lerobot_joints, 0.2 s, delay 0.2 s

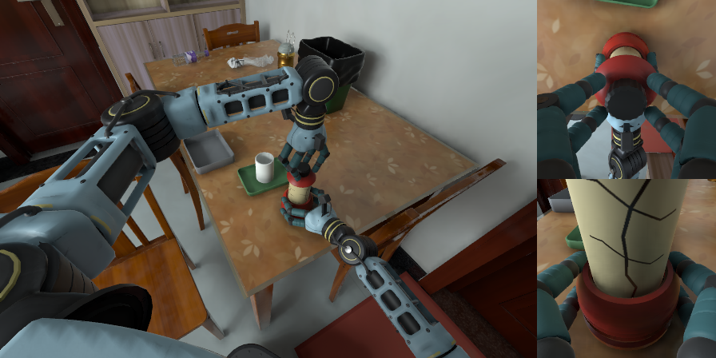R joints 27 11 -56 79 -112 14 -131, 527 139 35, 50 83 -24, 85 -52 0, 67, tips 20 -40 131, 19 44 132, -19 51 131, -19 -49 131. L joints 84 32 -78 85 84 -97 -161, 528 138 167, 0 -1 -100, 84 -54 1, 36, tips 19 26 131, 19 -26 131, -19 -27 131, -19 27 131. Torso joints 640. Base. Head 26 48. Camera 124 35 578, 60 29 -74, 44 -90 0
{"right_j1.pos": 27.2, "right_j2.pos": 11.3, "right_j3.pos": -56.4, "right_j4.pos": 79.0, "right_j5.pos": -111.8, "right_j6.pos": 13.5, "right_j7.pos": -131.0, "right_grip.pos": 60, "right_thumb_x.pos": 19.9, "right_thumb_y.pos": -39.7, "right_thumb_z.pos": 130.8, "right_index_x.pos": 18.6, "right_index_y.pos": 43.7, "right_index_z.pos": 131.6, "right_middle_x.pos": -18.6, "right_middle_y.pos": 51.1, "right_middle_z.pos": 131.3, "right_ring_x.pos": -18.6, "right_ring_y.pos": -48.9, "right_ring_z.pos": 131.4, "left_j1.pos": 84.2, "left_j2.pos": 32.1, "left_j3.pos": -78.4, "left_j4.pos": 84.7, "left_j5.pos": 84.3, "left_j6.pos": -97.5, "left_j7.pos": -161.2, "left_grip.pos": 33, "left_thumb_x.pos": 18.9, "left_thumb_y.pos": 26.2, "left_thumb_z.pos": 131.1, "left_index_x.pos": 18.6, "left_index_y.pos": -26.4, "left_index_z.pos": 130.9, "left_middle_x.pos": -18.6, "left_middle_y.pos": -27.0, "left_middle_z.pos": 131.1, "left_ring_x.pos": -18.6, "left_ring_y.pos": 26.5, "left_ring_z.pos": 131.3, "t1.pos": 639.8, "forward.pos": 0.0, "left.pos": 0.0, "turn_left.pos": 0.0, "pan.pos": 26.0, "tilt.pos": 48.0}

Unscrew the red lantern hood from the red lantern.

{"right_j1.pos": 27.2, "right_j2.pos": 11.4, "right_j3.pos": -56.6, "right_j4.pos": 78.8, "right_j5.pos": -111.6, "right_j6.pos": 13.3, "right_j7.pos": -131.3, "right_grip.pos": 47, "right_thumb_x.pos": 17.4, "right_thumb_y.pos": -9.6, "right_thumb_z.pos": 124.7, "right_index_x.pos": 27.6, "right_index_y.pos": -5.2, "right_index_z.pos": 115.6, "right_middle_x.pos": -8.6, "right_middle_y.pos": -4.9, "right_middle_z.pos": 117.3, "right_ring_x.pos": -9.6, "right_ring_y.pos": 6.8, "right_ring_z.pos": 114.9, "left_j1.pos": 84.3, "left_j2.pos": 31.9, "left_j3.pos": -78.5, "left_j4.pos": 84.4, "left_j5.pos": 84.5, "left_j6.pos": -97.5, "left_j7.pos": -165.1, "left_grip.pos": 15, "left_thumb_x.pos": 18.9, "left_thumb_y.pos": 16.7, "left_thumb_z.pos": 130.1, "left_index_x.pos": 18.6, "left_index_y.pos": -14.9, "left_index_z.pos": 129.4, "left_middle_x.pos": -18.6, "left_middle_y.pos": -15.5, "left_middle_z.pos": 129.6, "left_ring_x.pos": -18.6, "left_ring_y.pos": 14.5, "left_ring_z.pos": 129.8, "t1.pos": 639.6, "forward.pos": 0.0, "left.pos": -0.1, "turn_left.pos": 0.0, "pan.pos": 25.9, "tilt.pos": 48.0}
